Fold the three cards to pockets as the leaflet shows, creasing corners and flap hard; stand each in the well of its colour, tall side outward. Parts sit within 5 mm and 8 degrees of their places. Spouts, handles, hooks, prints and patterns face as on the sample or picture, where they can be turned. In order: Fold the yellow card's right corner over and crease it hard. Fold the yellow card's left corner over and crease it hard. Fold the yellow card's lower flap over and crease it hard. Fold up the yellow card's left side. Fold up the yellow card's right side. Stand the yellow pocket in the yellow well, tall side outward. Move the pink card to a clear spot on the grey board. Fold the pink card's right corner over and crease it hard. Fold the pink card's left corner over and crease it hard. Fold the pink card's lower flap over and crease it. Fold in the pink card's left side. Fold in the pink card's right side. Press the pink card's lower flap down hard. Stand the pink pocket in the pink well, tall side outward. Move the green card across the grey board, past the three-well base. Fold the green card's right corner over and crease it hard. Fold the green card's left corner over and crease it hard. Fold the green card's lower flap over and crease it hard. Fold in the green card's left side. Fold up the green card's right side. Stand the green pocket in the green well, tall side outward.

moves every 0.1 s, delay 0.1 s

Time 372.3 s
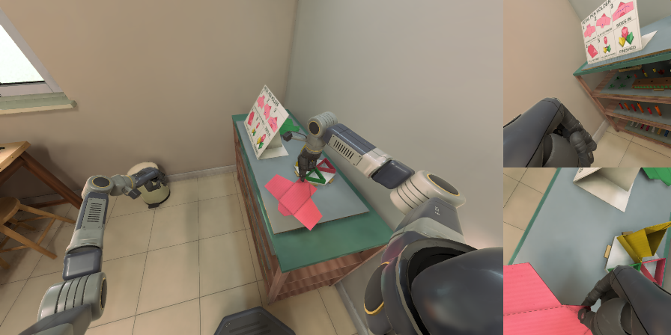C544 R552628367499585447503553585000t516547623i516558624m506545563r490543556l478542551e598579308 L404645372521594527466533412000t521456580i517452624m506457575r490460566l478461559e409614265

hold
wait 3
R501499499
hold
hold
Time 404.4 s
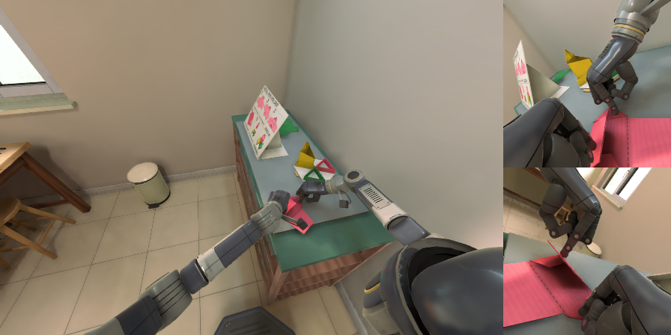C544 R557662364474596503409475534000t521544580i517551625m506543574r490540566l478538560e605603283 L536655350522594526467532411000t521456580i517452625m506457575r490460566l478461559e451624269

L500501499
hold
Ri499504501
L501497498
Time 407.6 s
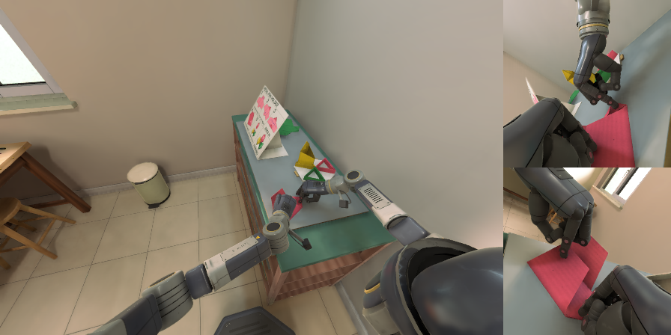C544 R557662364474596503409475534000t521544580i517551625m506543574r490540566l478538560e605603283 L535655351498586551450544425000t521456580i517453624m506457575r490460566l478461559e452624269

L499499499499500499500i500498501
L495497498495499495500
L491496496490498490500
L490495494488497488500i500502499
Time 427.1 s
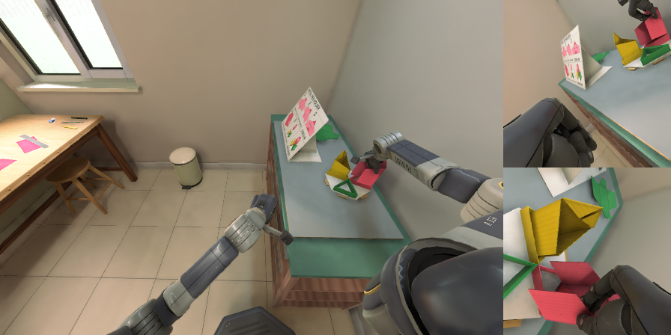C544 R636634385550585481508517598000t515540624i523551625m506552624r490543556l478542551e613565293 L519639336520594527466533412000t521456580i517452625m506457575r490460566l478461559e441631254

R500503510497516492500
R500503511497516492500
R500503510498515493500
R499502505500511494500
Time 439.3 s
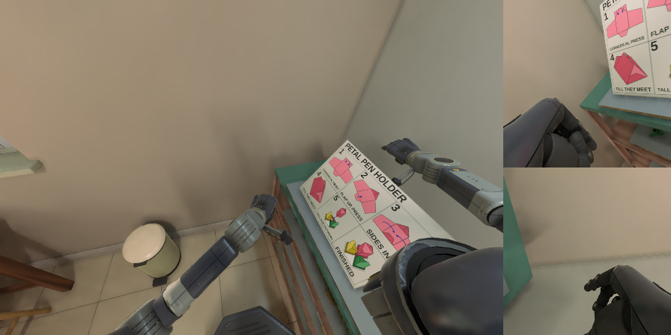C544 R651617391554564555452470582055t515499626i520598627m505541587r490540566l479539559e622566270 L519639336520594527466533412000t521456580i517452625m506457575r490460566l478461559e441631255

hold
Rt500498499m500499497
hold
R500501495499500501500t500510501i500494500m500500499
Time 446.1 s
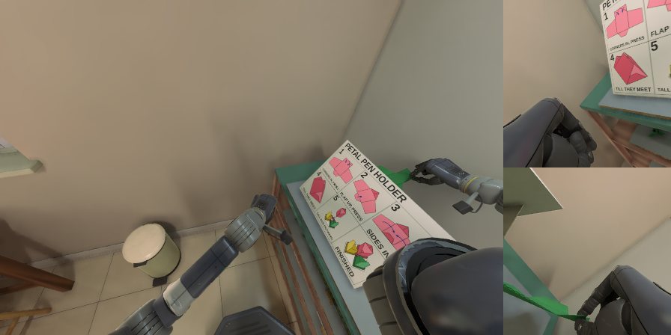C544 R651614361499581558462446575000t515533624i518545624m506544564r490543557l478542551e623573251 L519639336520594527466533412000t521456580i517452625m506457575r490460566l478461559e441631255

R500458499503500502500
R500458498503500502500
R501458498503500502500
R500463499503500503500
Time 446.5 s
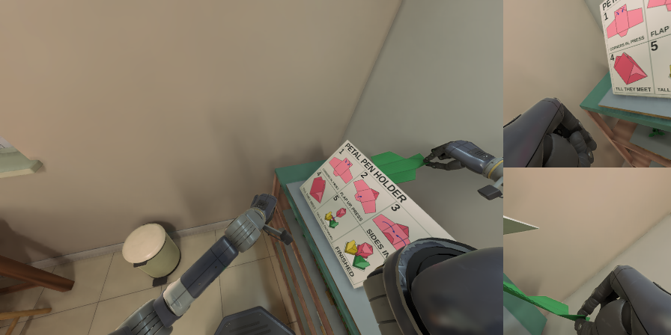C544 R651595361496579561463442573000t515534624i518546624m506544564r490543557l478542551e624565248 L519640336520594527466533412000t521456580i517452625m506457575r490460566l478461559e441631255

R500471499504500503500
R500482499
R500493498
R499498499
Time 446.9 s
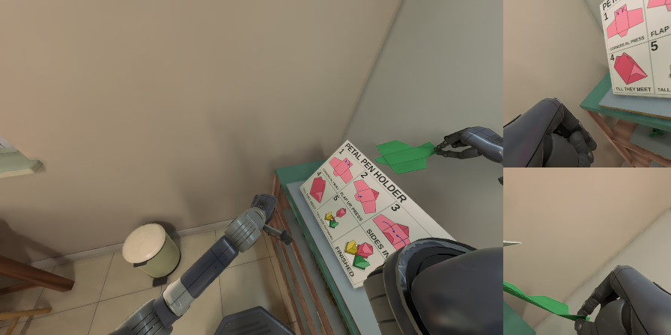C544 R652584362494576564465438570000t515534624i518546624m506544564r490543557l478542551e624560248 L519639336520594527466533412000t521456580i517452625m506457575r490460566l478461559e441631255

R499499499
hold
B495500498
B483501493
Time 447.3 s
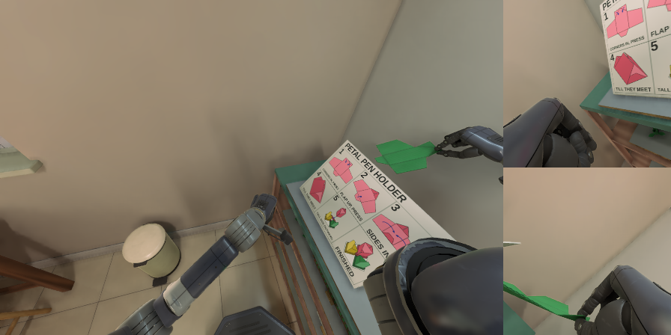C544 R652584362494576564465438570000t515534624i518546624m506544564r490543557l478542551e624560248 L519640336520594527466533412000t521456580i517452625m506457575r490460566l478461559e441631255

B467503488
B455504483
B448504480
B449504480
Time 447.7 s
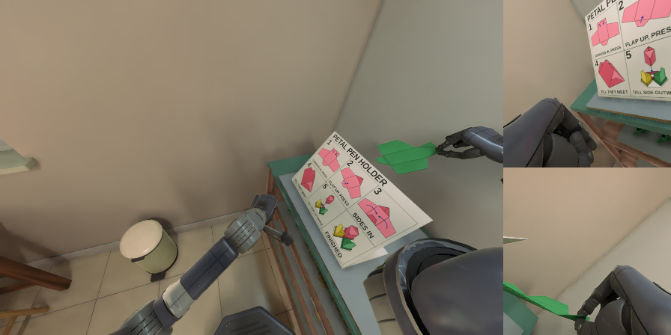C544 R652584360494576564465438570000t515534624i518546624m506544564r490543557l478542551e623560250 L519639335521594527466533412000t521456580i517452625m506457575r490460566l478461559e441631256

B457503484
B470502488
B485501494
B496503494
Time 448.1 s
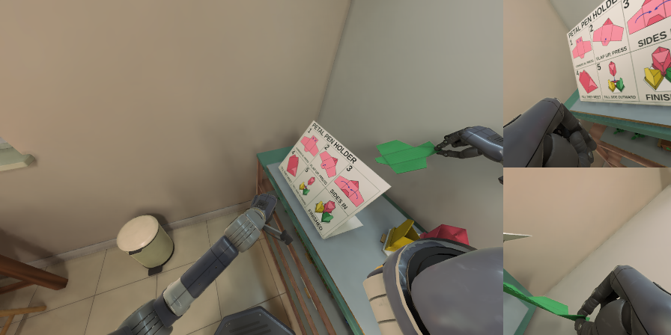C544 R651584362494576565465438570000t515534624i518545624m506544564r490543557l478542551e623560252 L519639337520594528466533412000t521456580i517452625m506457575r490460566l478461559e441631257

B497510486
B491520474
B485529461
B480537450
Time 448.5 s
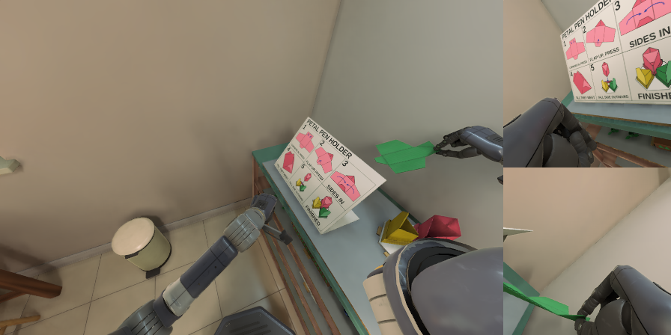C544 R651586361494577564465439571000t515534624i518546624m506544564r490543557l478542551e624560249 L518640335520594527466532412000t521456580i517452625m506457575r490460566l478461559e441631252

B477544441
Rt503507498i501495498 B476549435
B475553430
B475555427
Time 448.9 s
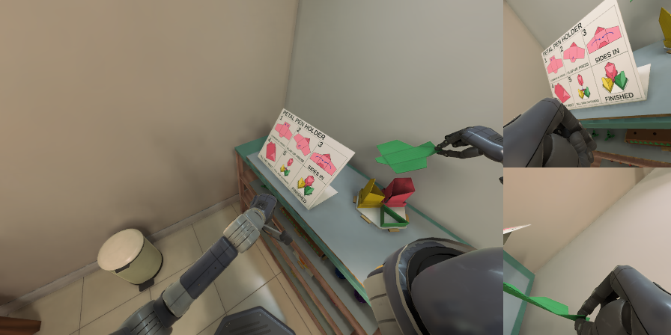C544 R651584362494576564465438570000t515534624i518546624m506544564r490543557l478542551e625560254 L518639336520594527466533412000t521456580i517452625m506457575r490460566l478461559e442631255

B474555426
B475554428
B476551432
B478546438
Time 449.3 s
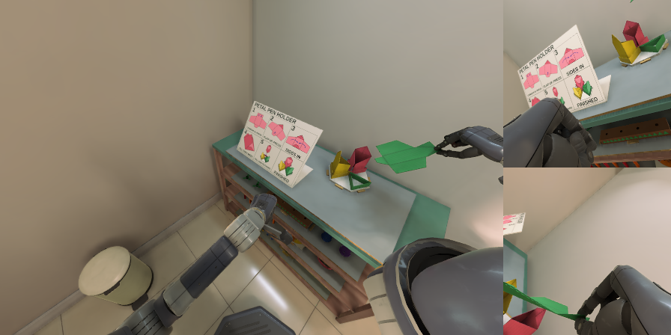C544 R651584362494576564465438570000t515534624i518546624m506544564r490543557l478542551e625560254 L519639336520594527466533412000t521456580i517452625m506457575r490460566l478461559e443631256

B480540446
B484533455
B488524466
B492515478
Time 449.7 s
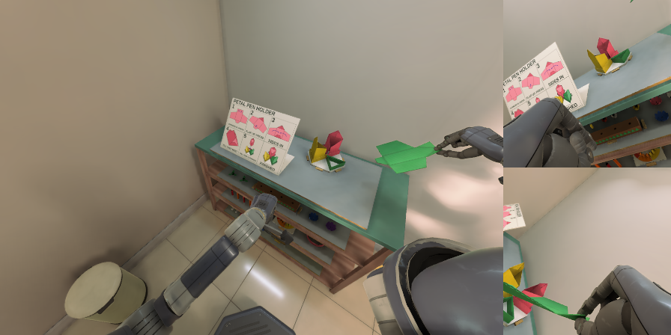C544 R652584362494576565465438570000t515534624i518546624m506544564r490543557l478542551e625560252 L519639336521594528466533412000t521456580i517452625m506457575r490460566l478461559e443631256

B496506491
hold
hold
hold
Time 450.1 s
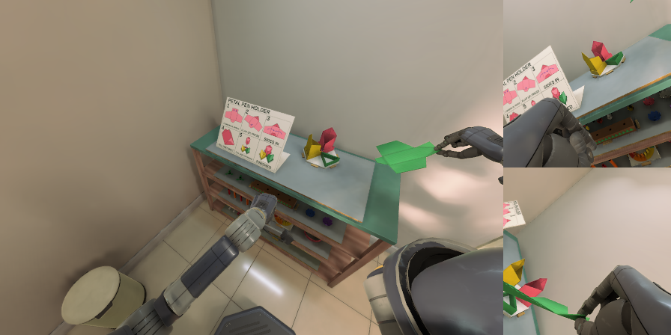C544 R652585362494576564465438570000t515534624i518546624m506544564r490543557l478542551e624560248 L519640336520594527466533412000t521456580i517452625m506457575r490460566l478461559e441631255

hold
hold
hold
hold
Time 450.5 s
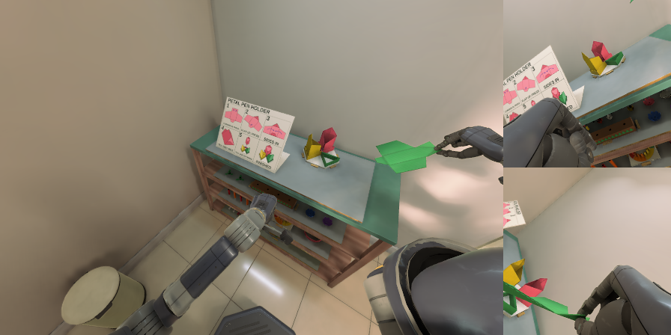C544 R652584362494576564465438570000t515534624i518546624m506544564r490543557l478542551e624560248 L519639336521594527466533412000t521456580i517452625m506457575r490460566l478461559e442631255

hold
hold
R502507508499508501500
R504516517498515502500
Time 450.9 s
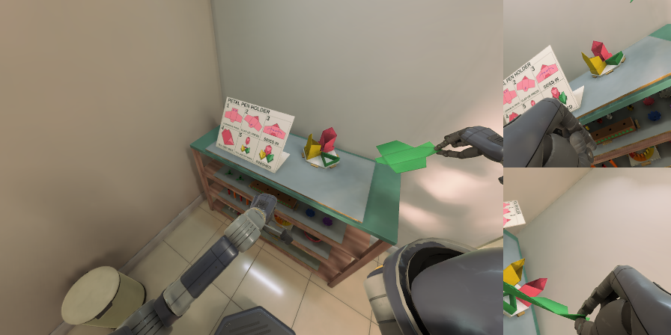C544 R652585362495576564466438571000t515534624i518546624m506544564r490543557l478542551e624560248 L519640336520594527466533412000t521456580i517452625m506457575r490460566l478461559e441631255

R501524520498517502500t503507498i501493497
R496529520498518502500t503509498i501491496r500500499
R488532515499518502500t503511497i502489495m500501499
R481532509499518502500t503512496i502488495
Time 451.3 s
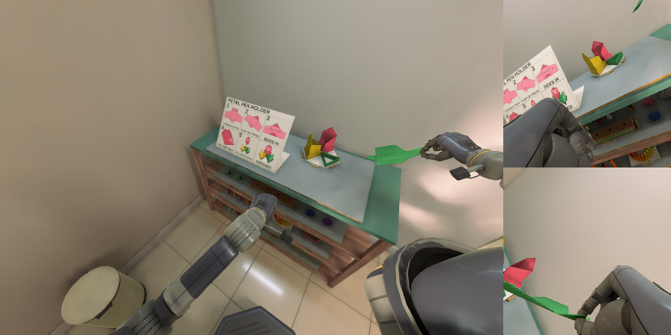C544 R652597372509579561489440579000t515534624i518546624m506544564r490543556l478542551e624562249 L519640336520594527466533412000t521456580i517452625m506457575r490460566l478461559e441631255

R476530502499518503500t503511497i502490496
R472527498499518503500t503512496i502488495
R469525495499518503500t503514495i501486493
R468523493500518503500t504516495i501485493
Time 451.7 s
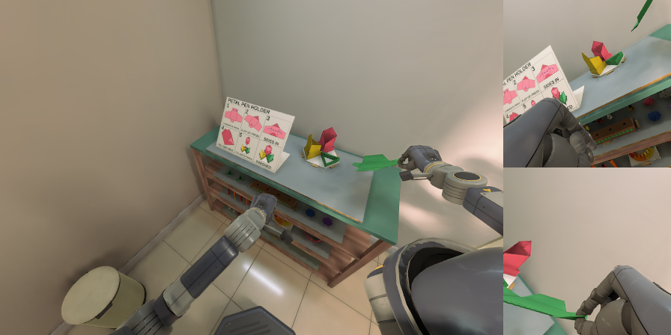C544 R641611373521581556514441580000t515534624i519545624m506545563r490543556l478542551e624562248 L519639336520594527466533412000t521456580i517452625m506457575r490460566l478461559e441631255

R468522491500518502500i502486493
R467520490499518503500e500510518
R466518489499518503500e500512521
R466516487500518503500e498520523
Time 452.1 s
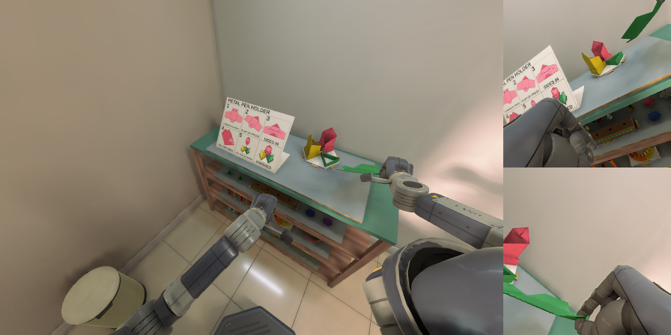C544 R627621369531582548538443573000t515534624i518545624m506545563r490543556l478542551e624564253 L519640336520594527466533412000t521456580i517452625m506457575r490460566l478461559e441631254

R465514487501518503500e496527524
R466511487501518502500e493530528
R471508489500518502500e490529531
R478507492499517503500e489525529
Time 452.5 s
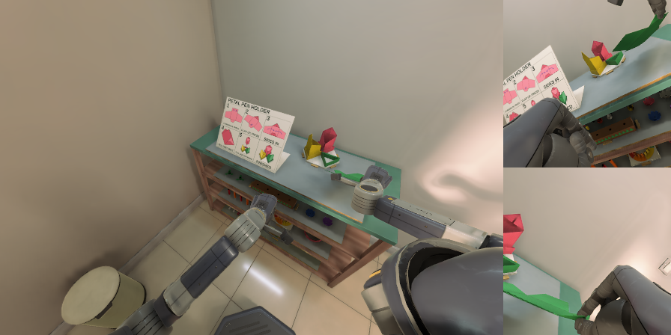C544 R612627363539583540558445559000t515534624i518545624m506545563r490543556l478542551e622574264 L519639336520594527466533412000t521456580i517452625m506457575r490460566l478461559e442631255

R488518495494510506500e491518518
R497531498488504508500t504514496i502489495e495510509
R501535499486501509500t504512496i502491496e497505507
R501536499485500510500t504510497i501492497e497505507
